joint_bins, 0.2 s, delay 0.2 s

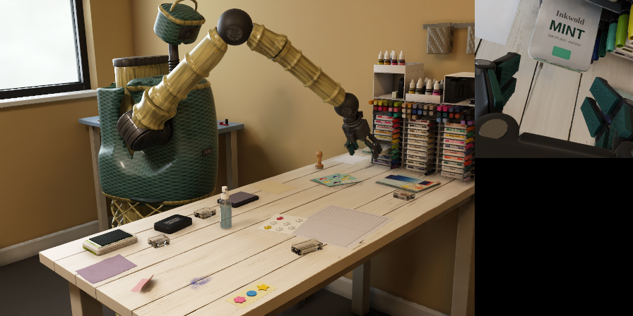R joints 136 -10 40 92 11 -25 -59, 703 325 79, 8 55 -83, 99 -14 1, 91. Torso joints 412. Base. Camera 1505 -1471 542, -60 76 -24, 79 61 -3

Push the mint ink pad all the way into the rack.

127 128 128 127 128 128 128 206 128 128 128 128
